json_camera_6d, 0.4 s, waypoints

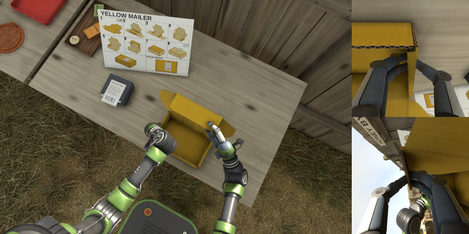R 138 35 1146, -49 -83 27, -4 33 94, 0, tips 0 -10 144, 12 4 143, -12 6 145. L -76 63 1317, 11 2 99, -82 -56 10, 4, tips 0 11 143, 12 -11 144, -12 -9 144. Base. Camera 2179, 0 -27 -96
{"right": {"position": [0.138, 0.035, 1.146], "rotation": [0.868, -0.454, 0.200, -0.044, 0.331, 0.943], "gripper": 0.000, "thumb": [0.000, -0.010, 0.144], "index": [0.012, 0.004, 0.143], "middle": [-0.012, 0.006, 0.145]}, "left": {"position": [-0.076, 0.063, 1.317], "rotation": [-0.558, 0.829, 0.044, -0.823, -0.559, 0.104], "gripper": 0.004, "thumb": [0.000, 0.011, 0.143], "index": [0.012, -0.011, 0.144], "middle": [-0.012, -0.009, 0.144]}, "base": [0.000, 0.000, 0.000]}

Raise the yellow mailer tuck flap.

{"right": {"position": [0.138, 0.029, 1.133], "rotation": [0.931, -0.302, 0.206, -0.074, 0.394, 0.916], "gripper": 0.000, "thumb": [0.000, 0.012, 0.133], "index": [0.012, -0.002, 0.140], "middle": [-0.012, -0.012, 0.136]}, "left": {"position": [-0.076, 0.063, 1.318], "rotation": [-0.556, 0.830, 0.053, -0.823, -0.558, 0.104], "gripper": 0.000, "thumb": [0.000, -0.007, 0.134], "index": [0.012, 0.004, 0.139], "middle": [-0.012, 0.004, 0.138]}, "base": [-0.001, -0.001, 0.000]}
